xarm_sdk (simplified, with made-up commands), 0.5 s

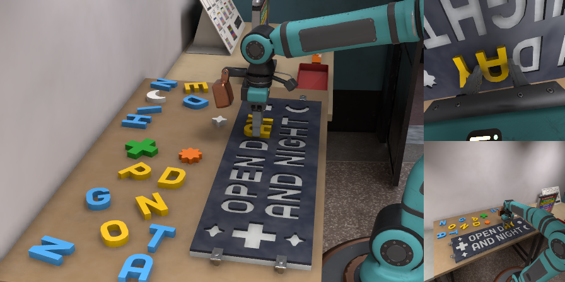R 441 -113 36, 0 0 -100, 8 100 0, 51. Base. Camera 419 1253 718, 9 -88 -47, -99 -10 0
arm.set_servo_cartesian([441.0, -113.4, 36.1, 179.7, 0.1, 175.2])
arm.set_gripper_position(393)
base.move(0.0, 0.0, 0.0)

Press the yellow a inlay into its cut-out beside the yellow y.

arm.set_servo_cartesian([441.1, -113.3, 31.8, 179.9, -0.1, 175.3])
arm.set_gripper_position(509)
